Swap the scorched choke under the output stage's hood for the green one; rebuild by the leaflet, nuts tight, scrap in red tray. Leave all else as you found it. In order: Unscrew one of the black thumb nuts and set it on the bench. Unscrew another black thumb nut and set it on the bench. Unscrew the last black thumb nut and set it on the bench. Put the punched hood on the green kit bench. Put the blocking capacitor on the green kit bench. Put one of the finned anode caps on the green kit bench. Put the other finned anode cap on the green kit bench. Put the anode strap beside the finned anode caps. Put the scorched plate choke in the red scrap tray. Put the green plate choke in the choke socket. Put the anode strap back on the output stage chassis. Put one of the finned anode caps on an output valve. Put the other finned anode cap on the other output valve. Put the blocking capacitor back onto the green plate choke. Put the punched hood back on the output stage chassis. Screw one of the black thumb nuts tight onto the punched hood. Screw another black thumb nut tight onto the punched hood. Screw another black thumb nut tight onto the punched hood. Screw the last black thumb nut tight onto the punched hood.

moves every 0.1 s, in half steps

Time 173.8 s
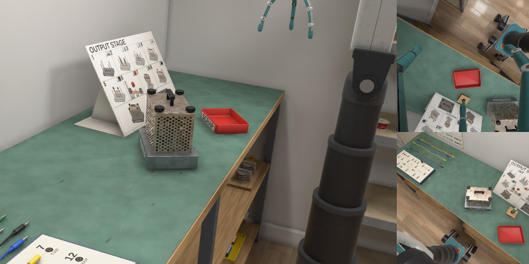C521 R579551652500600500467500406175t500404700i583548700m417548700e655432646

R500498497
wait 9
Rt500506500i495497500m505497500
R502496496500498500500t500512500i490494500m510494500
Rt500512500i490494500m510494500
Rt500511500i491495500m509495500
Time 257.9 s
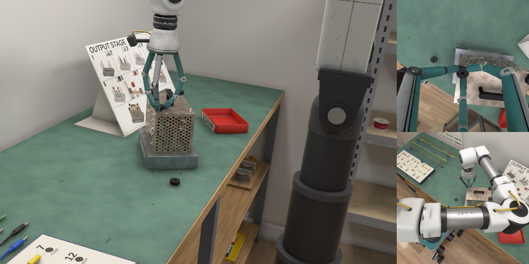C521 R480593542499600500507500600019t500485697i513507697m486509698e547507599

R507498497499360498500i480492492m521486491
R507498497502360499500
R507498499502362499500e501482504
R507498499502360499500
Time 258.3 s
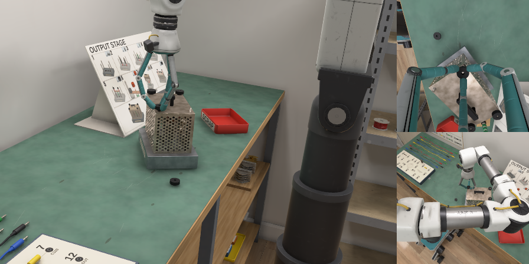C521 R480593542499600500432499573019t500485697i513507697m486509698e547505599

R506498501502360499500
R506498501502360499500
R506496501500368500500
R504494499499406498500t500514496i479492492m521484491
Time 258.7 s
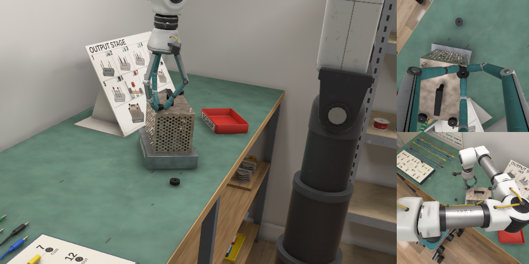C521 R481593542499600500400499503019t500485697i513507697m486510698e546503600

R503492500
R503492500502484499500
Rm522483490
hold
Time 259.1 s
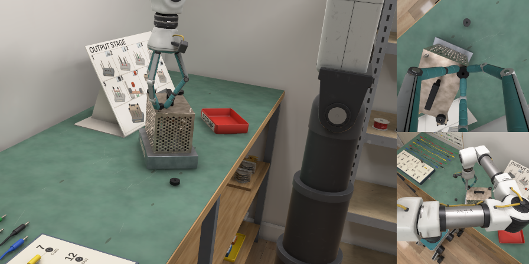C521 R481592542500600500401500490019t500486697i512508697m485510699e546502600

hold
R502472499m523484489
R499450496500508500500
R490442478500540500500
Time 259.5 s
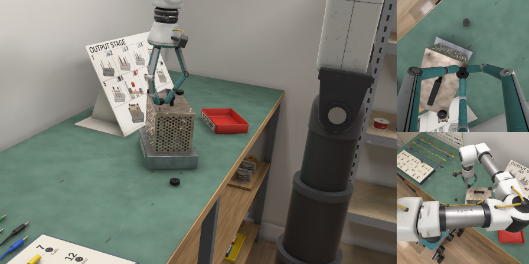C521 R481587542500600500400500492018t500485698i512508697m484509699e546501600

R476452455500576500500t499510496i485494494m520487491
R464472434500608500500t499507497i489496496m517490493e441502471
R455486426500622500500t499508497i488495495m518489492
R457494421500630500500t499511496i486494494m521488491
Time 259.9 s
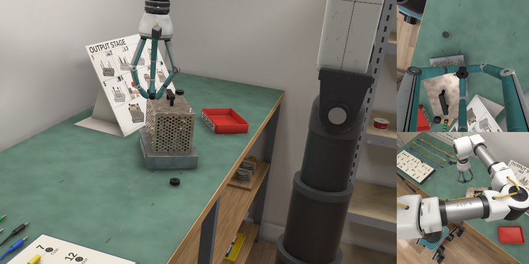C521 R475583532500600500413500550019t500484697i512508697m484509698e538500596

R457496421500632500500t499514496i483493493m523487490
R458498423500632500500t499515495i482492492m524487489
R457502424501632502500t499514496i482492493
R459520427501632502500t499514496
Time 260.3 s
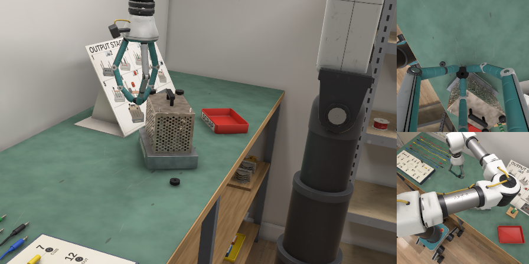C521 R467583520500600500472500596018t500485697i512508697m485509698e526504588

R463540432501628502500
R473576447500612503500
R482606465500590503500
R493628482500568503500
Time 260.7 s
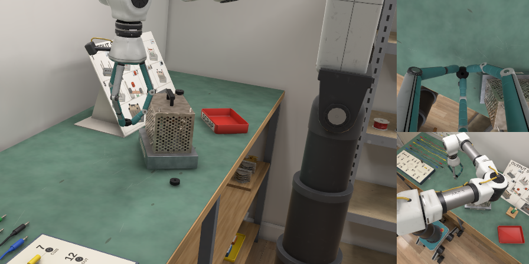C521 R462597512500600500534500594018t500485697i512508697m485509698e519513579

R499634493498552501500
R502636496498544501500
R500632497501540502500
R500620497501534502500
